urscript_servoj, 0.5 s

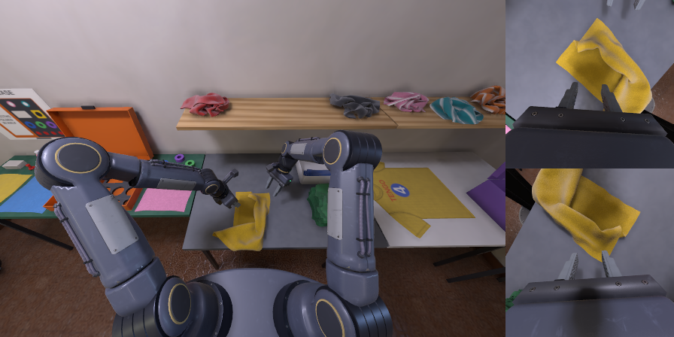R joints -11 54 -11 79 10 61 -127, 513 -89 107, -23 32 -92, 80 60 1, 45. L joints 16 41 30 117 -60 25 5, 449 83 115, 22 -32 -92, -80 -60 2, 44. Torso joints 521. Base. Head 0 48. Camera 52 1 773, 67 0 -74, 0 -100 0
servoj([-0.2007, 0.9495, -0.1983, 1.3766, 0.1790, 1.0615, -2.2173]) # right
rq_move(151) # right
servoj([0.2803, 0.7077, 0.5234, 2.0408, -1.0393, 0.4290, 0.0885]) # left
rq_move(153) # left
set_torso([0.521])
set_base([0.000, 0.000, 0.0000])
set_head([0.0019, 0.8368])

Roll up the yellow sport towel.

servoj([-0.0334, 0.9739, -0.1227, 1.3712, 0.3602, 1.0228, -2.1968]) # right
rq_move(144) # right
servoj([0.6677, 0.9582, 0.8361, 1.8548, -0.8953, 0.5372, -0.5839]) # left
rq_move(146) # left
set_head([0.0045, 0.8361])
